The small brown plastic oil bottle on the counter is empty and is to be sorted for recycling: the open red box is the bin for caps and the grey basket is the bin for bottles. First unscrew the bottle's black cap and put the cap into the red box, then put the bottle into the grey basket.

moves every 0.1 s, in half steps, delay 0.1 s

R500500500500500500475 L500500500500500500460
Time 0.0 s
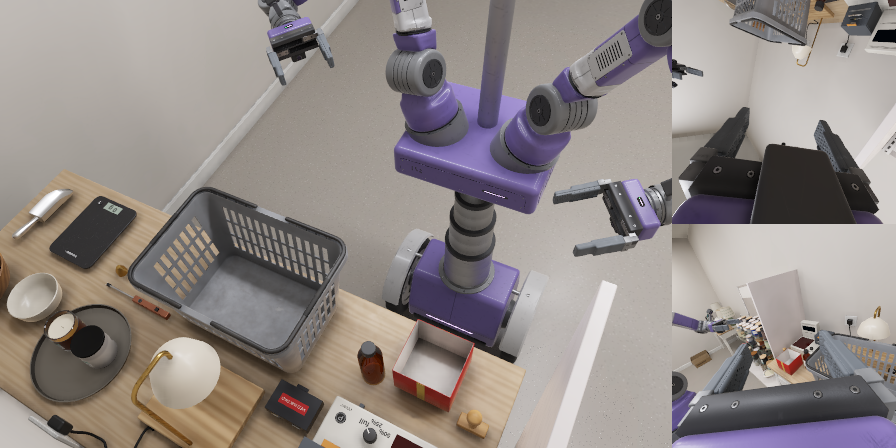C553 R459674476532507406405506468094e506645557 L570697389401507488513510401094e620646454

R502506494504500502500 L498502499496500498460
R508514486512502503500 L494504500489500495460
R516530472523504503500 L485506500478502491500
R522546457533504503500 L478508500467502486500
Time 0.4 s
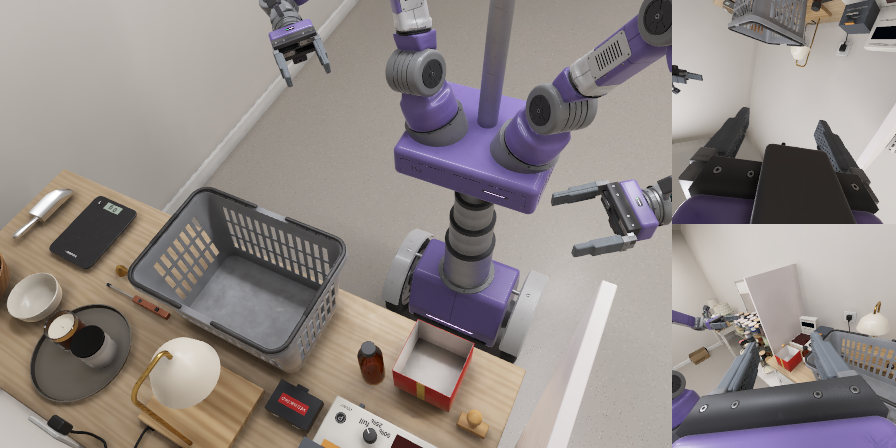C553 R460676473531513406405507470069e507645557 L569697388401509488513504401090e620646454

R530562443543506505500 L472510499454502481470
R536576435551508508500 L464512498440504477500
R540586430553508509500 L460516498433508474500
R543590427551508508500 L458516498429510473500
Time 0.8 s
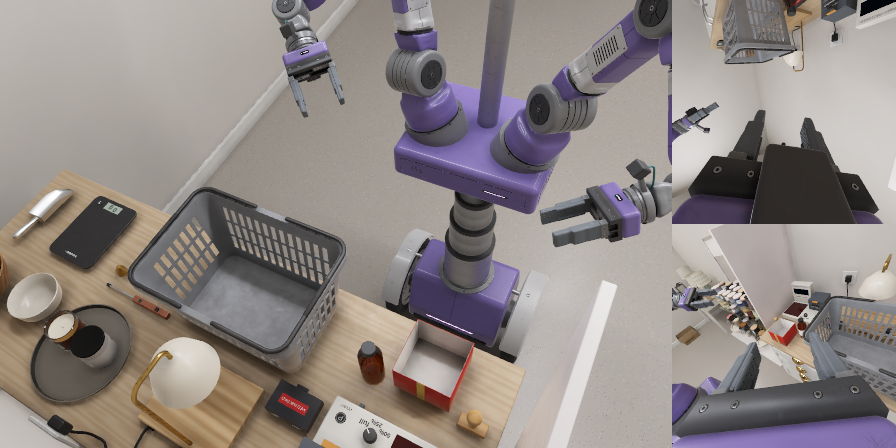C553 R467690461526544414403511477069e510644555 L562700388403518485508465406052e619645457

R545592423543508507500 L456516497425512473500
R546590421534508507500 L456516497425514473500
R548588420524504510500 L458514498425516471500
R551586419514502512500 L460514498427518472500
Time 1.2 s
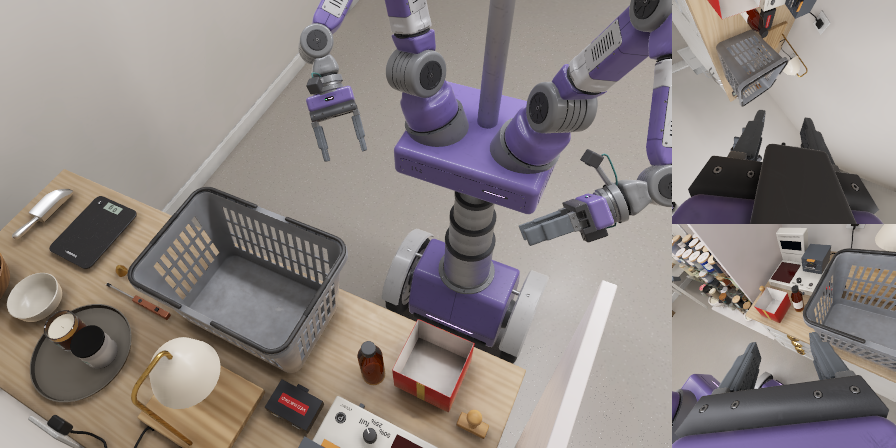C553 R477709445519568429402512485069e505641545 L553703388406528482489422438052e617644459

R552586417505500513500 L459516500427522472500
R550586415500500515500 L459518500427524472500
R548588416495500517500 L459518500430528471500
R544592421490500518500 L460516498432530472500
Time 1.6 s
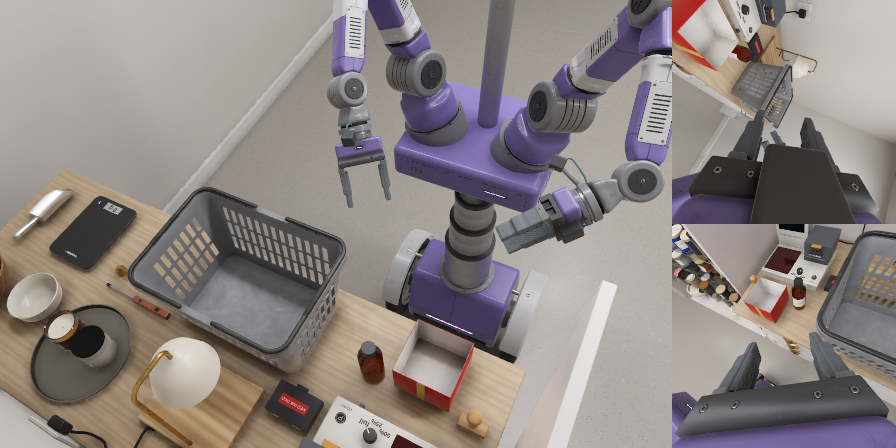C553 R487727427511572432401502485069e491641530 L544706388409537480465407490052e616643459

R538598425490502520500 L461514501432534472500
R526602426487506521500 L462516502432536472500
R514604426483512519500 L463516500433538472500
R503604425477516514500 L461514499435538475500
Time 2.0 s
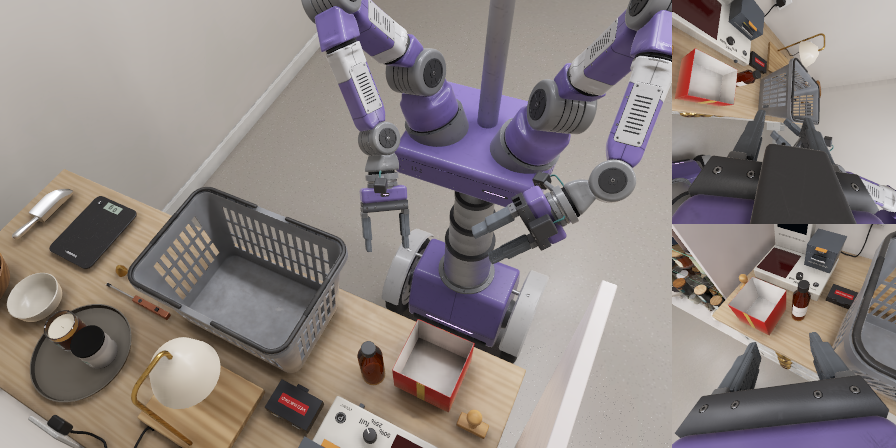C553 R494748411500567426402487488069e474651504 L536710388413546482451425545052e614644457

R491600423468520504500 L462512502436540476500
R478592422460522492500 L467512501439540475500
R469580429459518485500 L471510501448536479500
R462566441462512482500 L476510501458530482500
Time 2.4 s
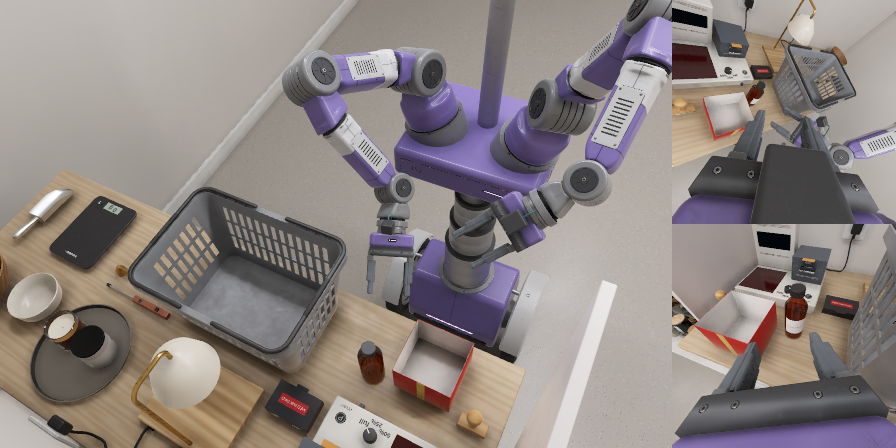C553 R491768394488548413401486506069e460680478 L528713388417553484461464585052e613645453

R461548458471508486500 L482506501469522487500
R469532476480504490500 L488504502478516491500
R480520490489500495500 L495502502487510495500
R491510496494500498500
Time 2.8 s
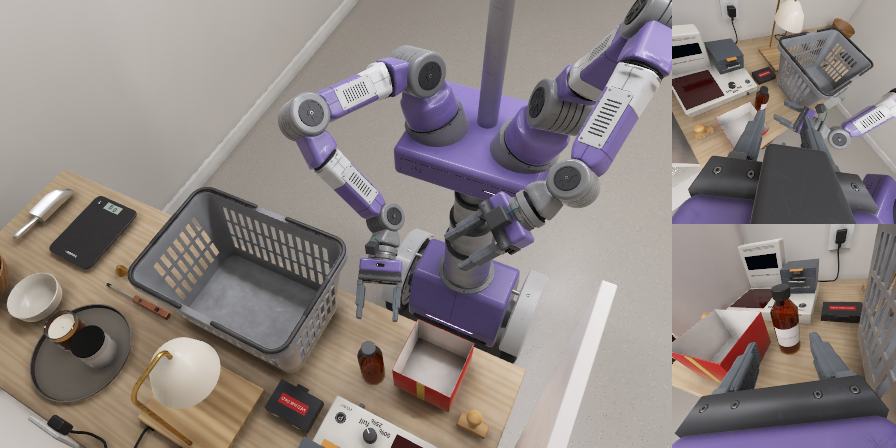C553 R484776386487532406401498513069e452703475 L525714388419557485472487595052e611645450

hold
hold
R498506488
R495510474
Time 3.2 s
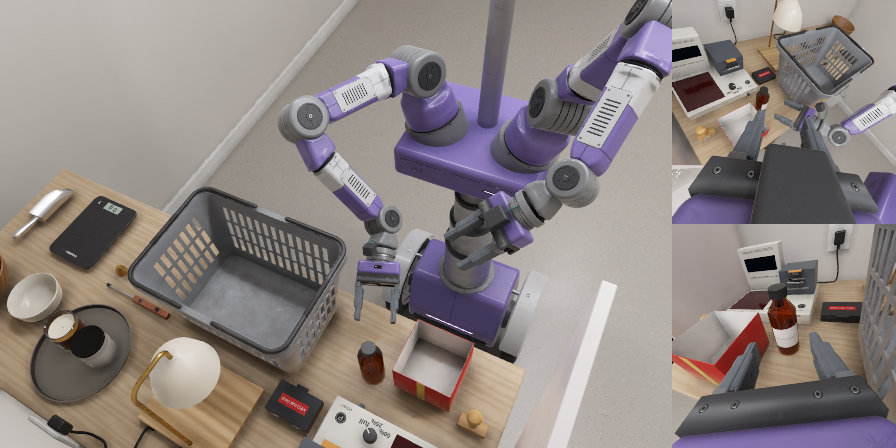C553 R484777386487530406401499513069e451706476 L524714388419557485473488596052e611645450

R495516455501498498500
R492522440
R491526433501498498500
R493524434500496500500
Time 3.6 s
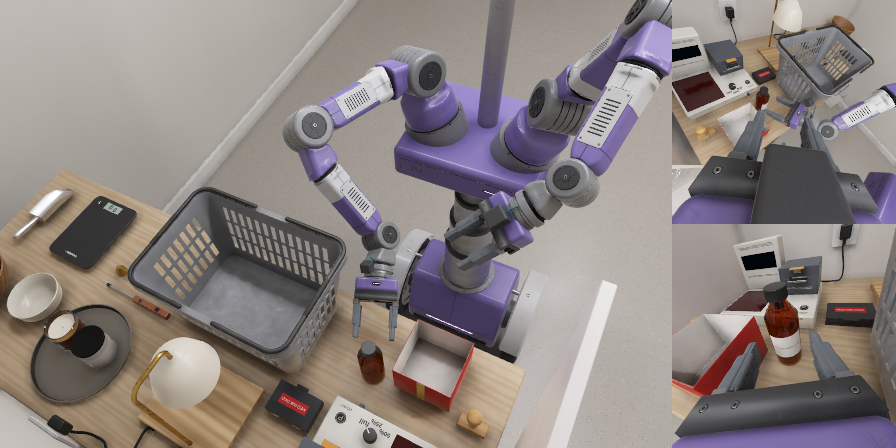C553 R482781375488531406401499512069e453710472 L524714388419557485473487595052e611645450

R494520446
R495516459
R494512472501500498500
R498508480501498498460e512504488
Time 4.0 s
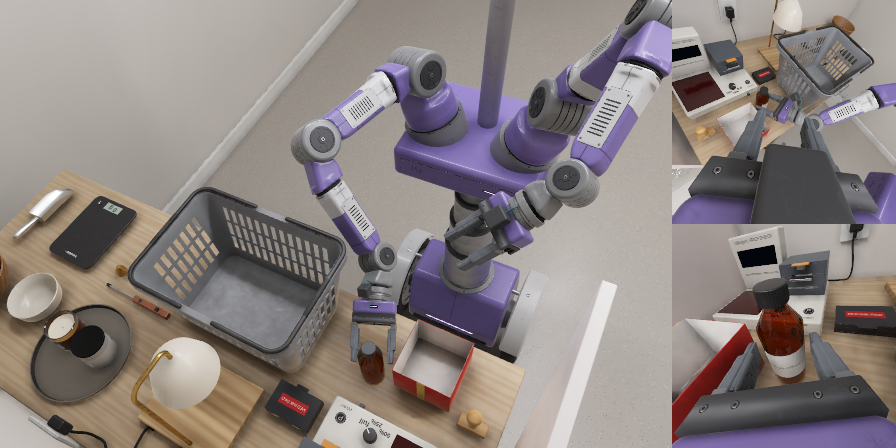C553 R481785365490531405401499510069e457716467 L524714388419557485473487595052e611645450

R499504487500498500460e508500492
R499502493500500500460
R499502497
R501500498500500500460
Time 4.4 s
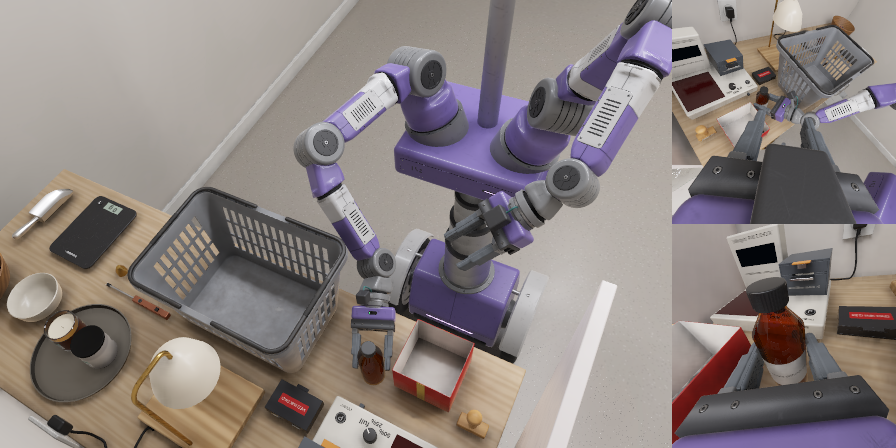C553 R481786362491531405400500510054e458717466 L525714388419557485473487595052e611645450

R500500500500500500490
R500500500500500500490
R500500500500500500490
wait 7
R501490503 L497502501493506497500
R501476507498502504500 L494502504483514493500
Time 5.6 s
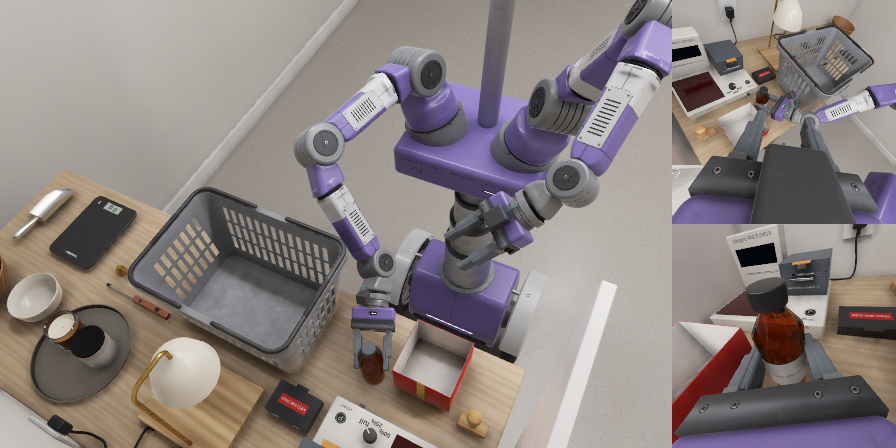C553 R481786362491531405400500510053e458717465 L524714388419557485473487595052e611645450

R500458515492504510500 L489504506470526488500
R502444522485506515500 L484506506458536482500
R509432532479508524500 L479508509446544478500
R514422538474512531500 L476510512438552472500
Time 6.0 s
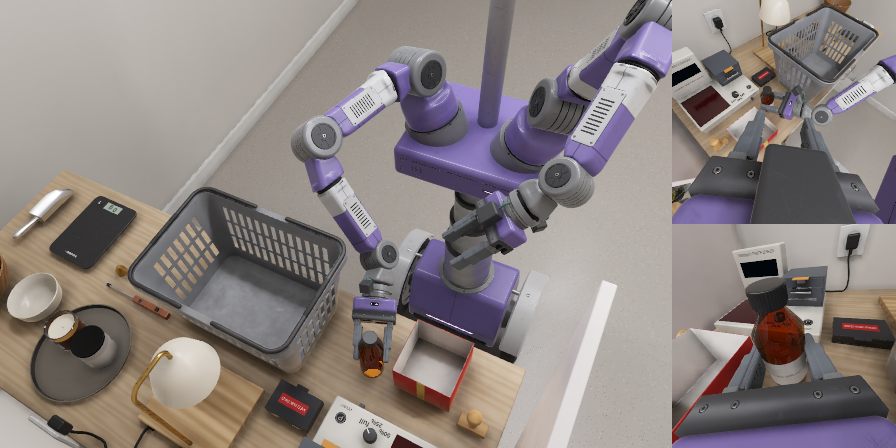C553 R481778365487525404401494512053e457713467 L522715389422561487490509599052e610645449

R524416540472510536500e512470492 L476510512432556470500
R529410540473508539500e518466488 L475510509431558469500
R530408538479506541500 L475510509432558470500
R528410537483504541500 L475508509432558470500
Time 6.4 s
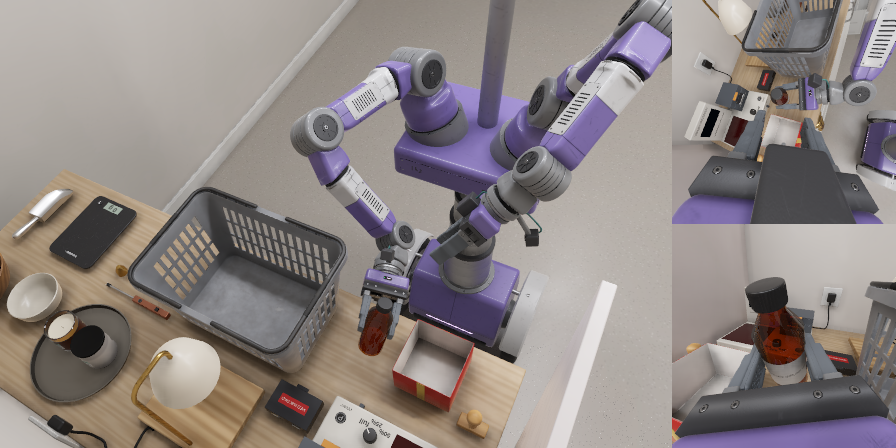C553 R485761373477502403406473522053e459706466 L517717391430570485534551579052e608646448

R522420531487502536500 L475508507432556472500
R515434526490500528500 L477508508433554472500
R510452517493500521500 L480506507442548474500
R506468511496500514500 L481504505453540478500
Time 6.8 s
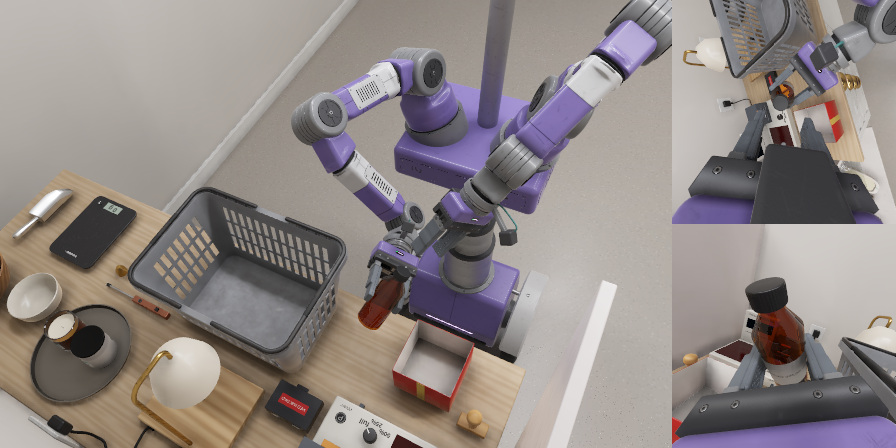C553 R490744380477487404416452527053e462696466 L512719393438575476570567525052e604645447

R504486506499500508500 L486504503465530485500
L493502501478520491500
L497500501489510495500
L500500500496502498500
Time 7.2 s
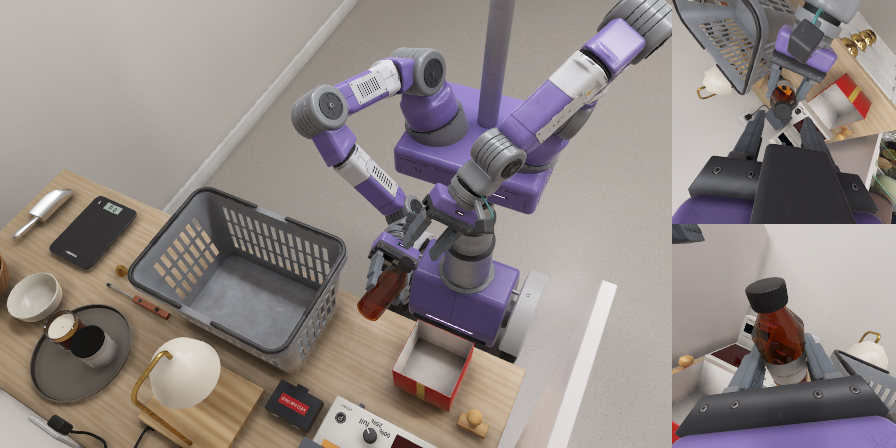C553 R491740382477484404420447528053e462693467 L509719394441574470580559489052e601645448

hold
L500500500
L498502499
L491510496
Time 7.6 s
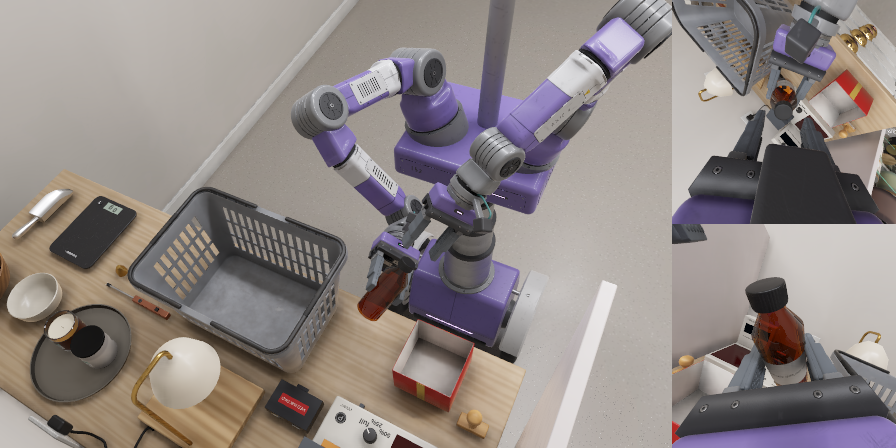C553 R491740382478484404420447528053e463694467 L509719394441574469580559488052e601644448

L484520491
L481526488
L479526487
L484520491
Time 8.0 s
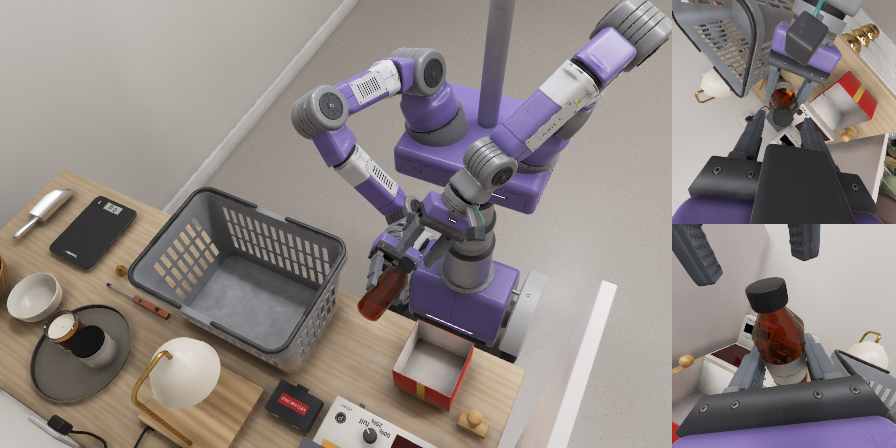C553 R491740382477484404420447528053e463694467 L505724392441574469580559488052e598646445

L489516495500500500460
L493510497500500500460
L494504498500500500460
L499502497
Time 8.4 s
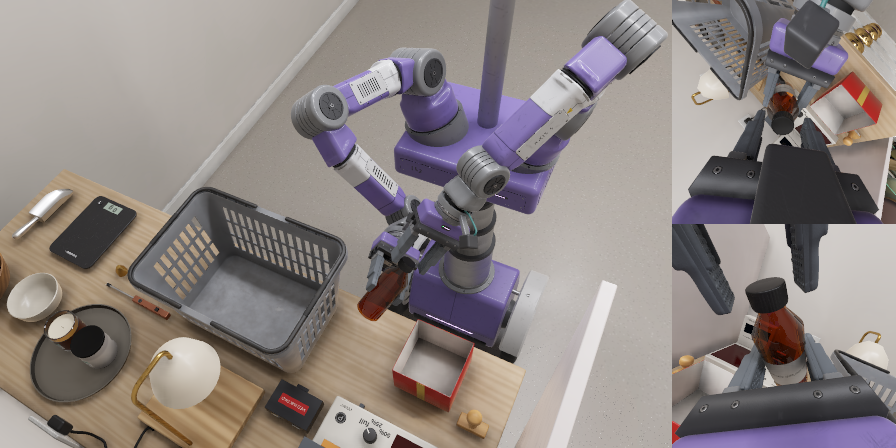C553 R491740382478484404420447528053e463694467 L503727391441575469580559488052e594647442

L500502500500500500460
L500502500500500500466
R500498500
hold
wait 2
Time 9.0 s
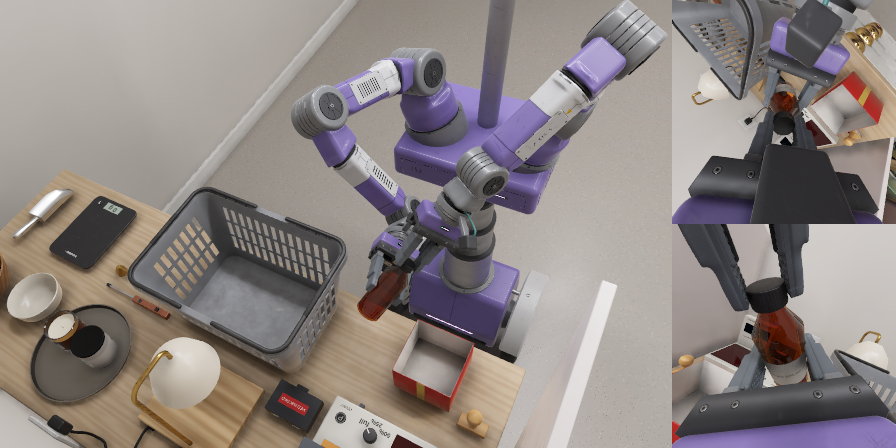C553 R491740382478484404420447528053e463694467 L503727391441574469580559487030e594647442

hold
L500502500512484507500
L500502500529466514500
L500500500548442524500
L500500500562422532500
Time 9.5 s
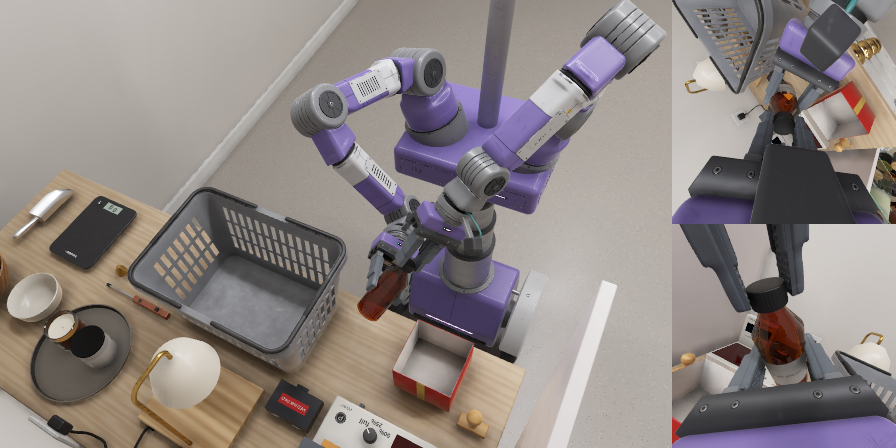C553 R491740382479485403420446526053e462693467 L503727391440574469576564507030e594647442

L500502500568414535500
L500502500570414535500
L500502500568414535500
L502502501568416535500
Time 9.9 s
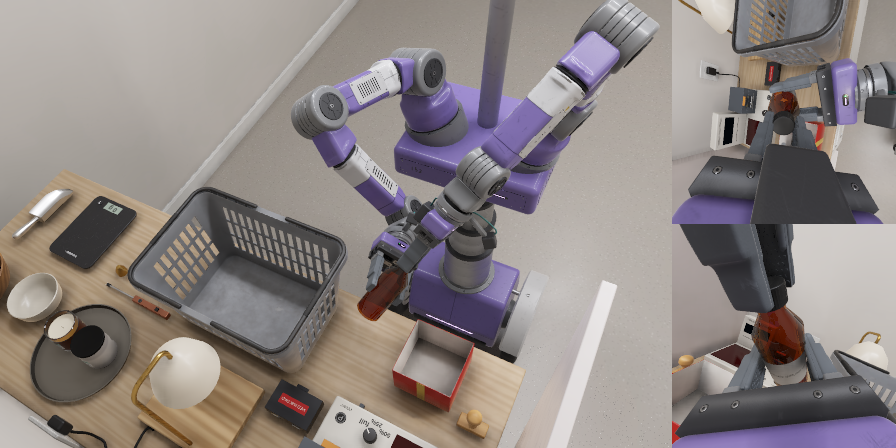C553 R491740382478484404420447528053e463694467 L503727391440574469533558575030e592646444

L502502501568416535500
R500498500501500498500 L500502500568416535500
L500502500569414533500
L500502500569414533500
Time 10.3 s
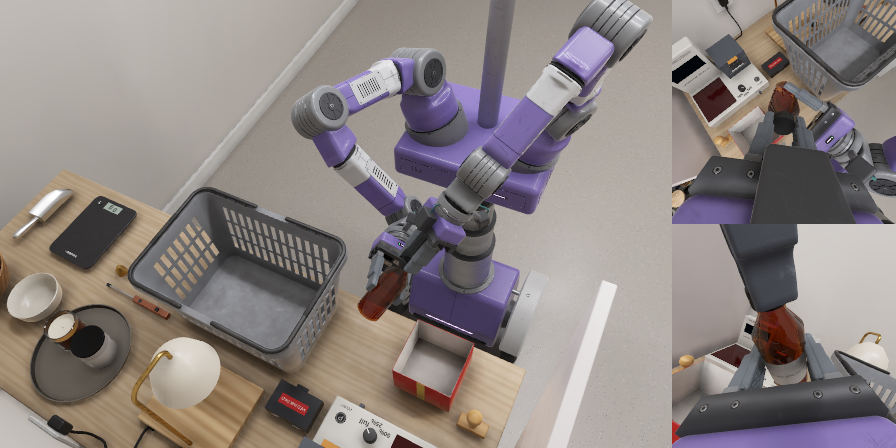C553 R491740382478484404420447527053e463694467 L503726391440574469469514594030e590644447

L500502500568416535500
L502504501568416535500
R500500500 L502504501568414535500
L501504503569414533500
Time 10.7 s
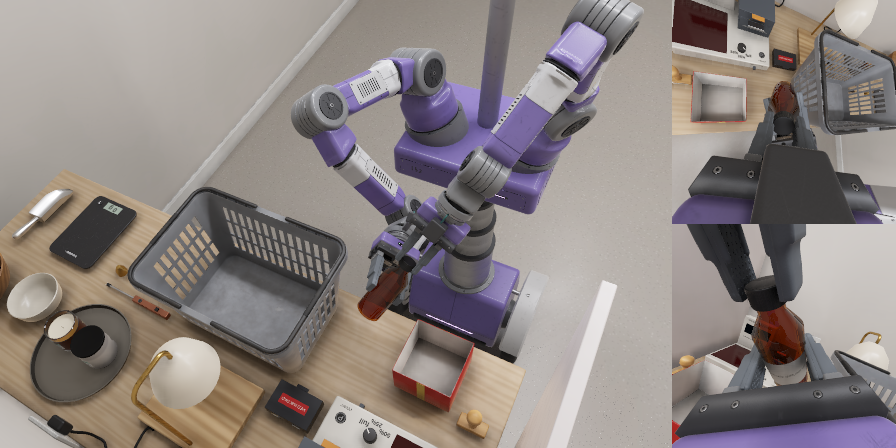C553 R491740382478484404420447527053e462693467 L503726391440574469424460552030e587643450

L499504502569416533500
L500504500568416535500
L502502501568416535500
L502502501569416533500
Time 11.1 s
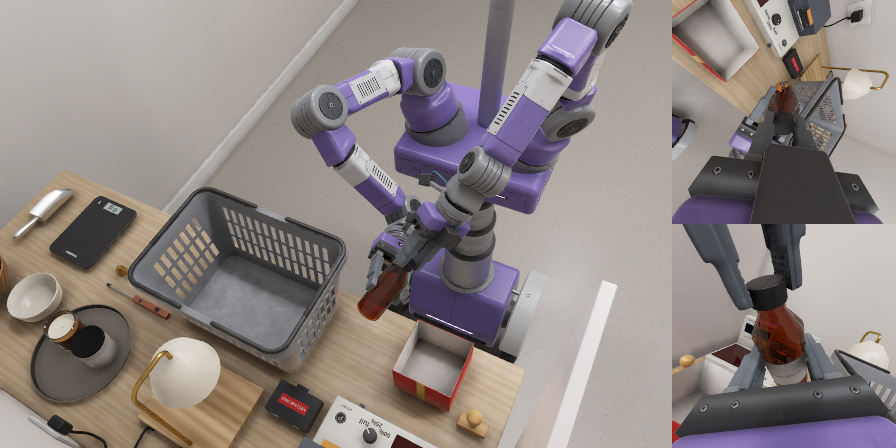C553 R491740382478484404420447527053e462694467 L503726391440574469426434486030e584643452

L499502502569416533500
L499502502569416533500e469496522
L500502500568416535500
L500502500566416534500
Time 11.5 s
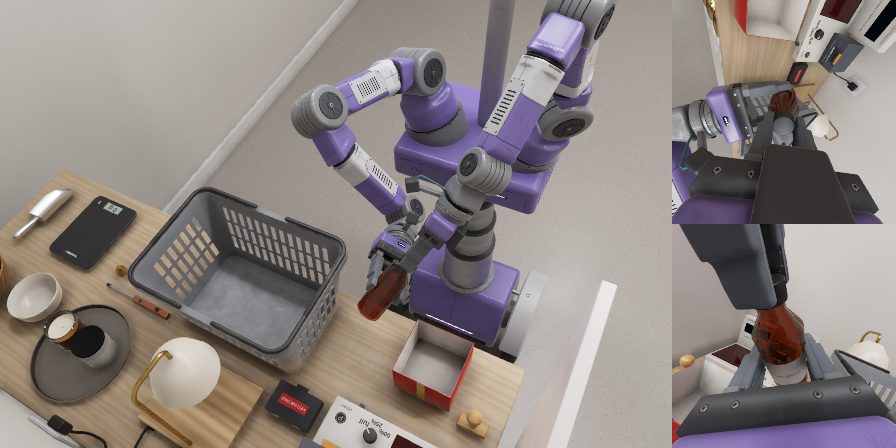C553 R491740382478484404420447527053e462693467 L503726391440574469481450416030e579642456

L500502500561426530500
L501500503550440525500
L505492504529464514500
R500500500 L512486507
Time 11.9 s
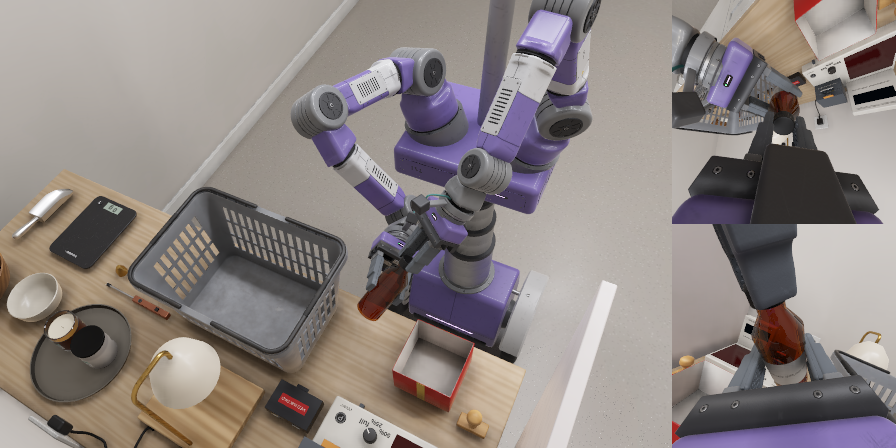C553 R491740382478484404420447527053e462693467 L503726391440574470533489406030e575641460

L511488505
L504496502500500500500
hold
hold
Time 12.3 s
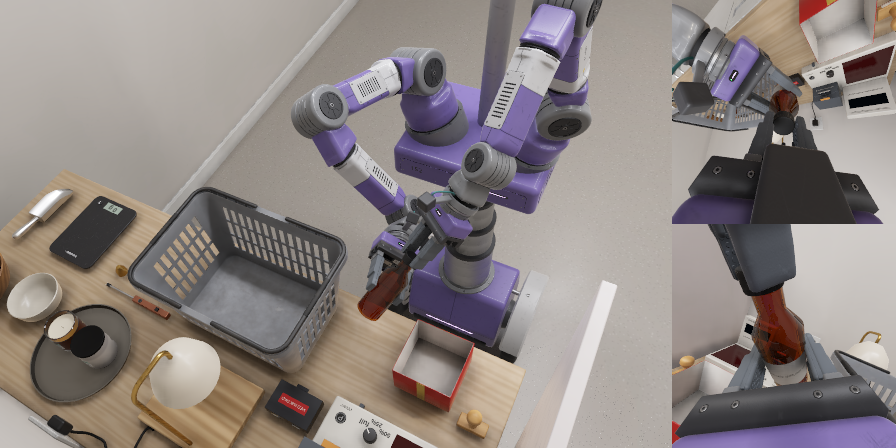C553 R491740382478484404420447527053e462693467 L505724392440574470536490407030e576641462

L511488505
R500498500 L522482505499502497500
R489488500505498509500 L522512488496512483500
R474474500512496518500 L517554464494524467500
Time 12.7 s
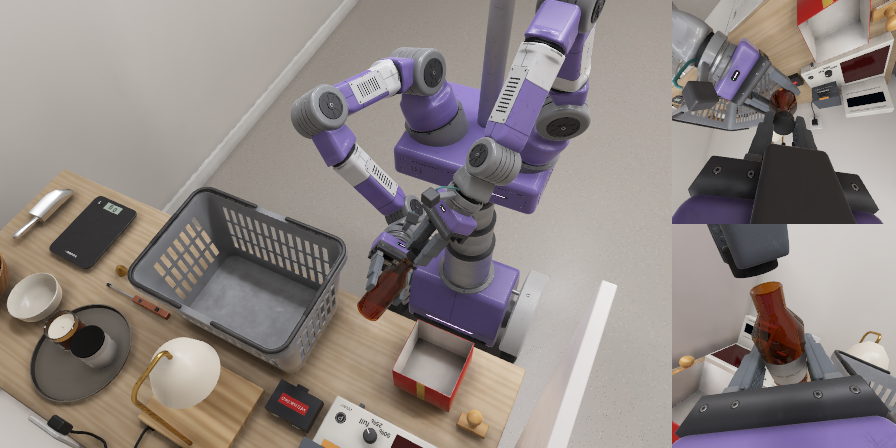C553 R491739382478484404420447527053e462693467 L508722392441575470534489407030e578640463

R448456500523494529500 L512588444492532458500
R430436501529492540500 L514608434491538453500
R414440510539492547500 L513612436493544454500
R403450514545492549500 L515612437493546458500e414582430
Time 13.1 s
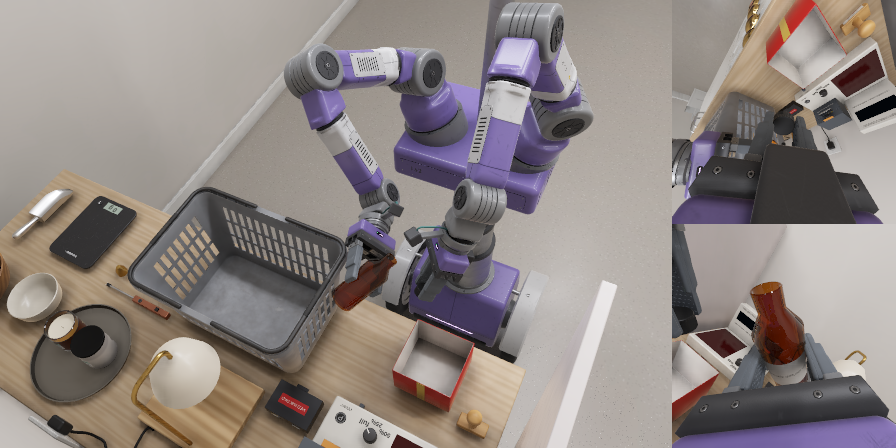C553 R481731382484495401432428515053e462676478 L510738382458588477509478403030e561648455

R394472517551494545500 L514614441495548461500e430590430
R388496521554496542500 L512616444497550464500e445596429
R392518525555496536500 L512618455499552465500
R403532525551496528500 L511620468502554468500
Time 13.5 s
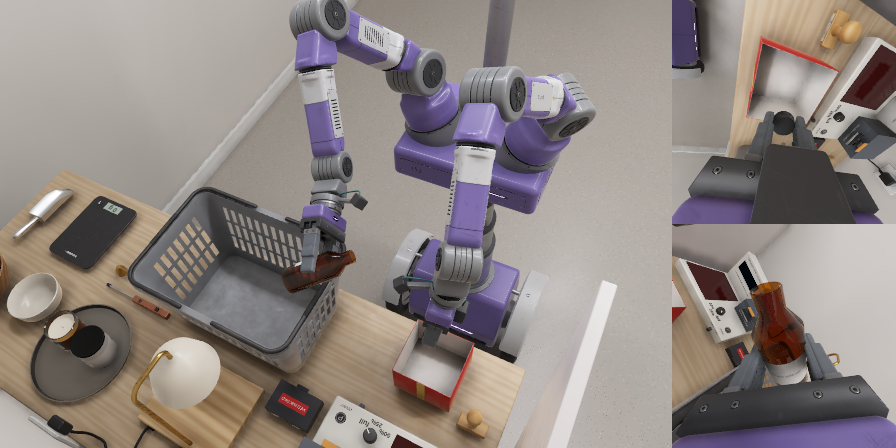C553 R456725386485529405463410478053e467659496 L513766368482597486463480409030e545667439

R429536520540498519500 L508610482503548473500
R453528513528500511500 L504596491503540477500
R480516507513500505500 L501572498502532484500
R495504502504500502500 L502554501503524488500
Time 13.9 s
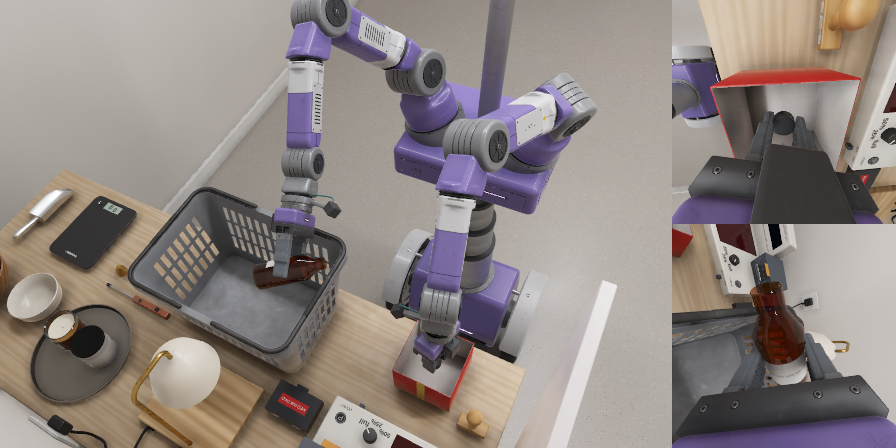C553 R443731390482550415475414455053e468657498 L515789365498600492432493427030e538687429

L500536500502516490500
L499528502500512494515
L500516500500506496500
hold
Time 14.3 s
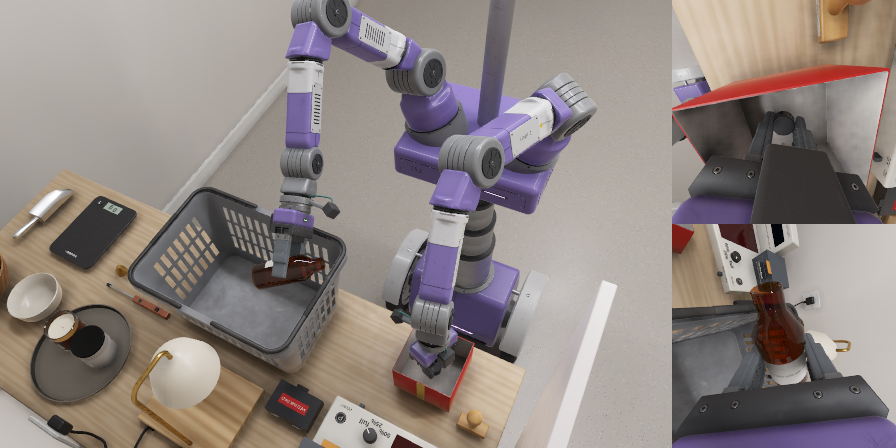C553 R443731390481551416475415454053e468657498 L515796365503600493424498436030e536696427

hold
hold
hold
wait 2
R490510504507498503500 L500492500
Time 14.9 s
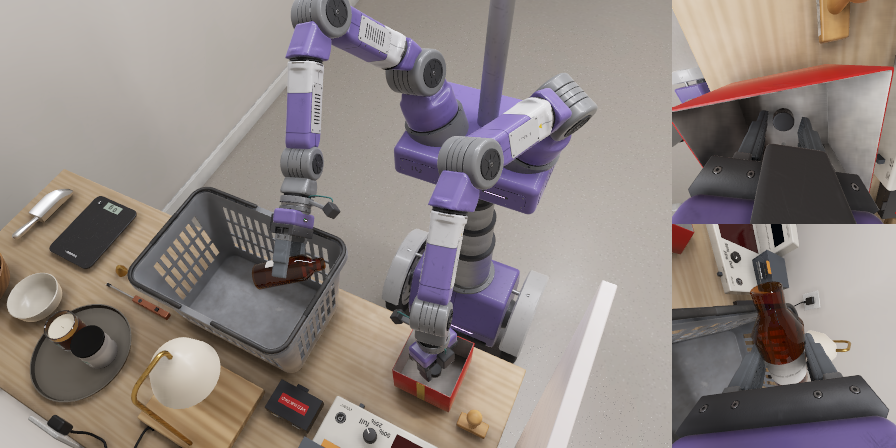C553 R443731390482551416475415454053e468657498 L515796365504600493424498435045e536697427

R475522507515498506500 L500482500
R459542511527498509500 L497466501499500502500
R448560515536496513500 L499454502497500503500
R438582518544494514500 L502440496492498510500
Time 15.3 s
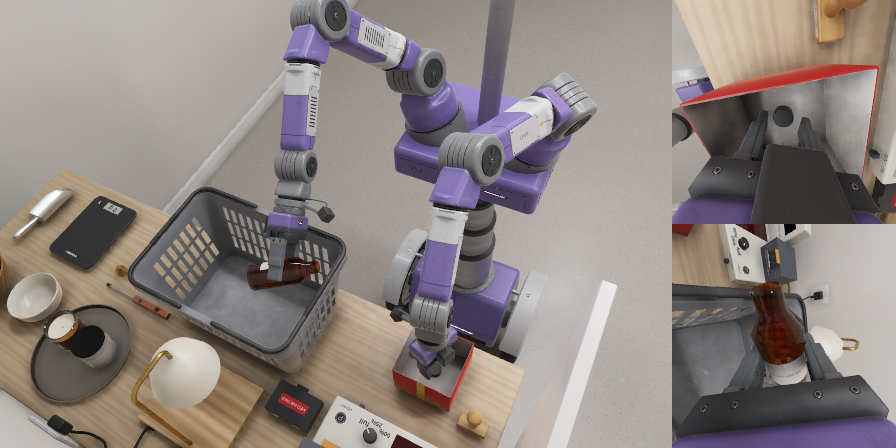C553 R438736391481559421479419445053e467659496 L515793365503600493424498435045e536694428

R436600519550494514500 L502430494487498516540
R443614517550494514500e491556427 L506420496480496522540
R451618514548496515500e495566424 L511416505475494524540
R460620514542498513500e499576424 L521418517476492521540
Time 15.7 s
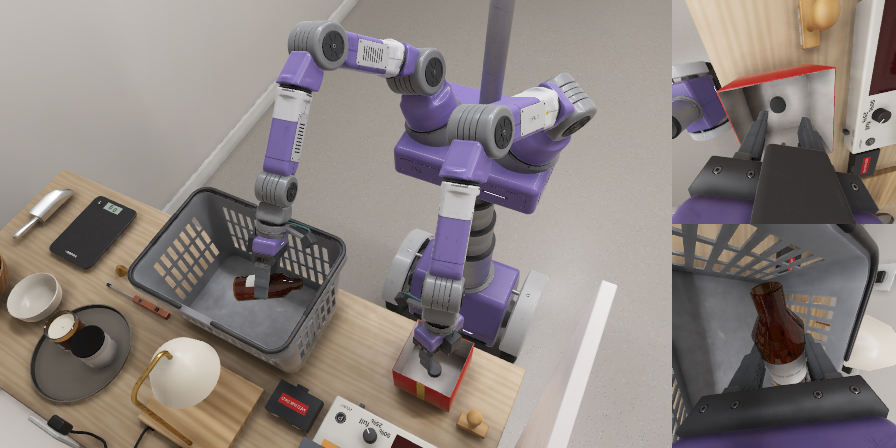C553 R425757395477580445489441420053e465668484 L515778364492598483426483435045e541678433

R468618510535500510500 L528422531482492516540
R478608506525500508500 L531430539488494512527
R486592503515500506500 L531440541492496508500
R493570501507500503500 L528454537496496505500
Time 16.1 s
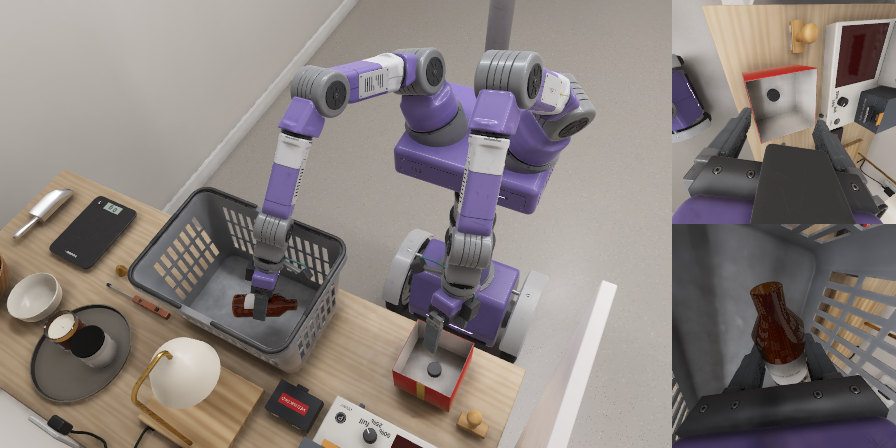C553 R418782397471590467494464407053e465685469 L521761370480593469433464435094e553659442

R496550500 L522464531498498504500
R498536499 L515474521
R498526499500500500517 L512482514499498502500
R500516500
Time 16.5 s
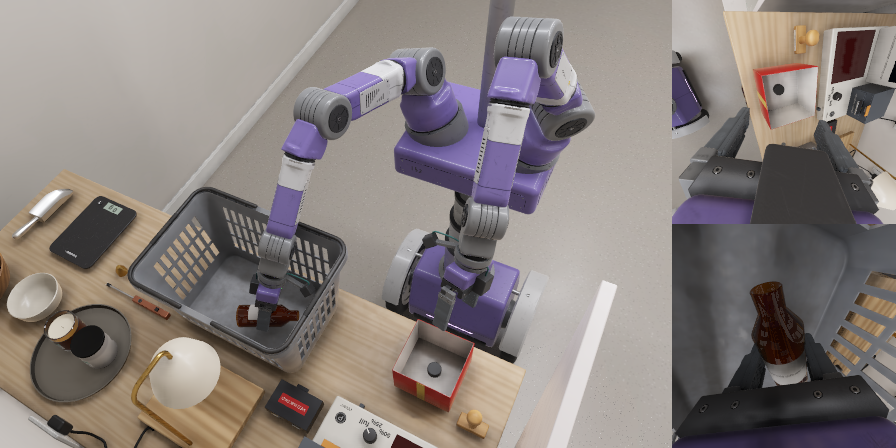C553 R417794397470590470494467406053e464693465 L526753376478592466435461435094e560651449

R500506500
L500500500
hold
hold
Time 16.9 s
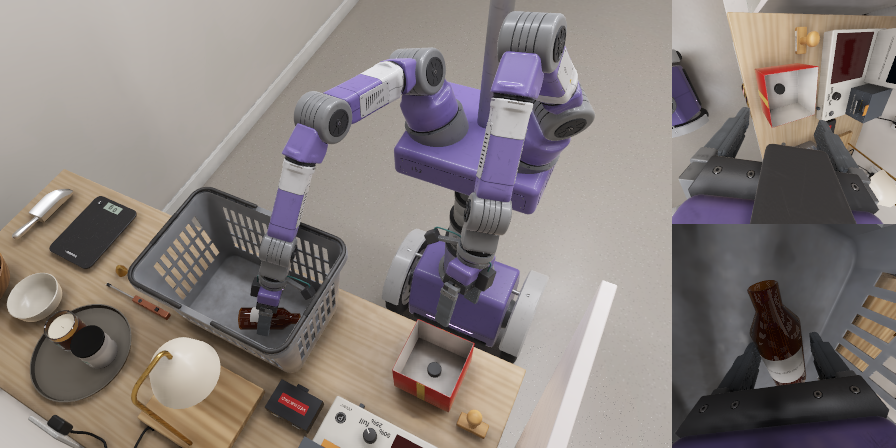C553 R416796397470591470494467406070e464695464 L526752377478591466436460435094e561650451

hold
hold
R502486501
R505466504
R507436509
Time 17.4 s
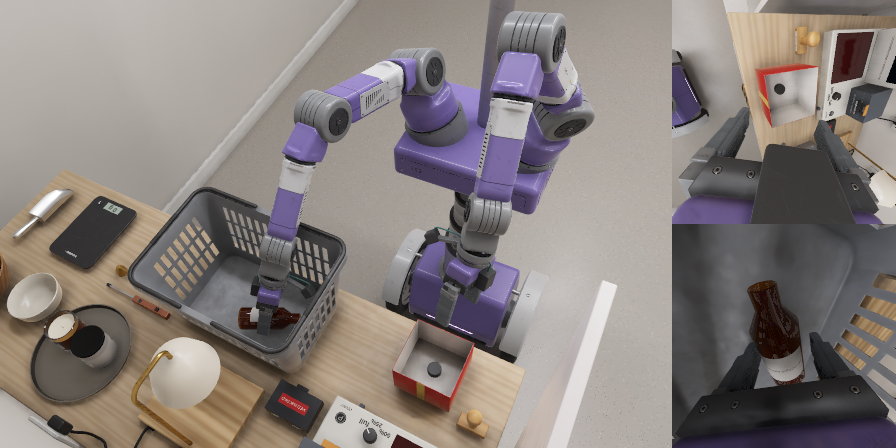C553 R417794397470591470494467406070e464694465 L526752377478591466436460435094e561650451

R508414512497500501500
R508390512494498504500
R506376511492496503524
R506368516492496503500
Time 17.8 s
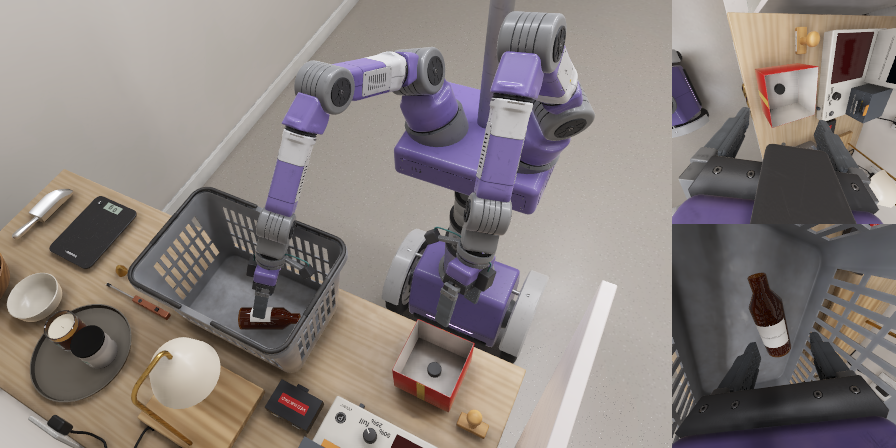C553 R418774400468589467496464407070e467680470 L526752377478591466436460435094e561650451

R507368520492498503500
R512370524494500504500e520426567
R515374526494500504500
R513386525494500504500
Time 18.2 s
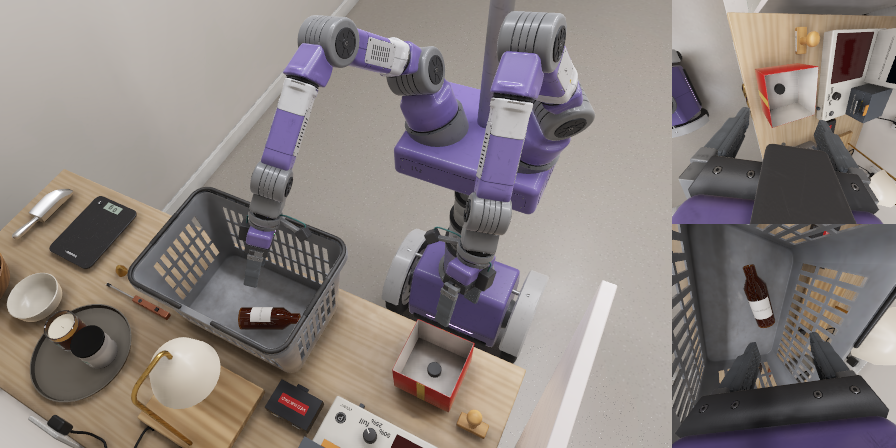C553 R421746404466586462498459409070e471663483 L526752377478591466436460435094e561650451

R512404522495500502500
R508430518497500501500
R506456511
R502480505500500500500
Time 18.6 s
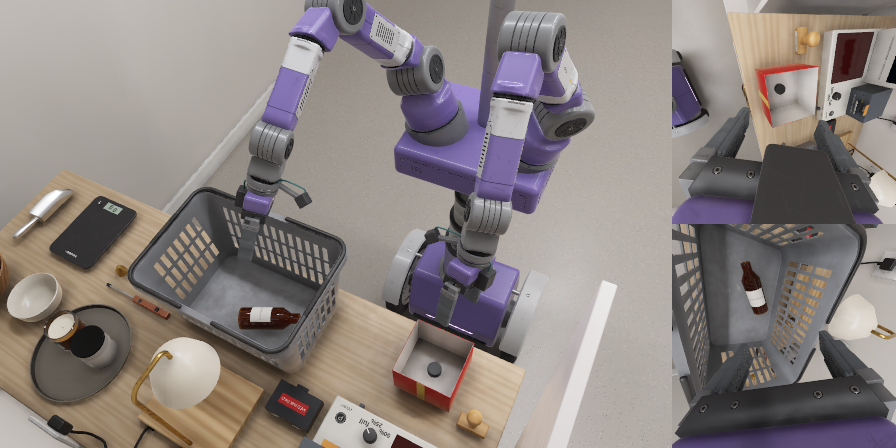C553 R423727409465584459499456410094e476653495 L526752377478591466436460435094e561650450

hold
R500500500
R500500500
hold
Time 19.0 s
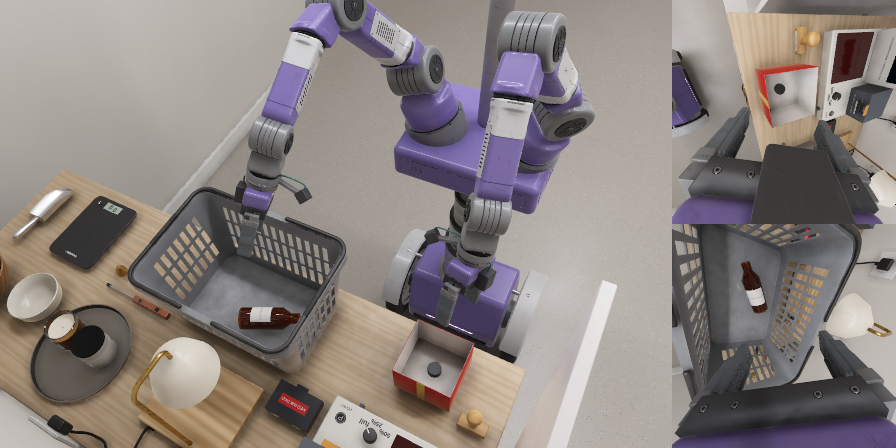C553 R423726409465584459499456410094e476652496 L526752377478591466436460435094e561650450

hold
hold
hold
hold
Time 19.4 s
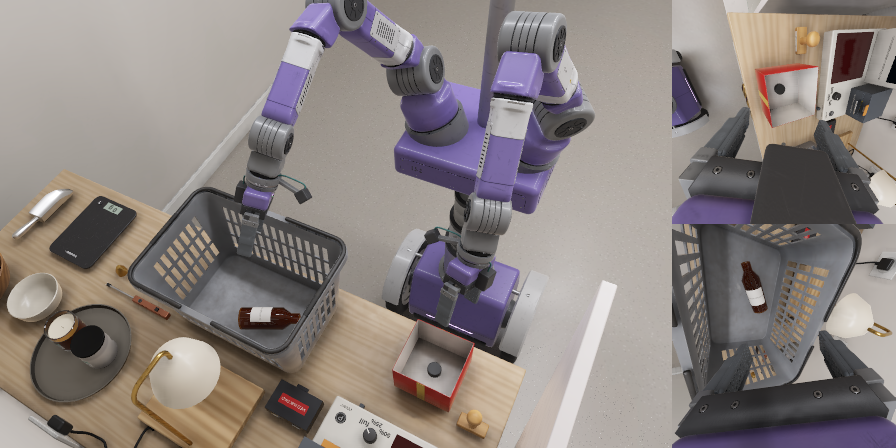C553 R423726409465584459499456410094e476652496 L526752377478591466436460435094e561650450

hold
hold
hold
hold
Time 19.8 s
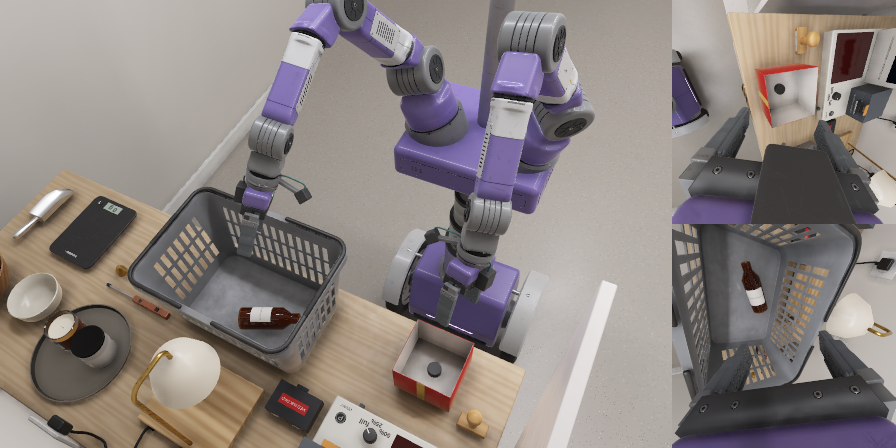C553 R423726409465584459499456410094e476652496 L526752377478591466436460435094e561650450

done
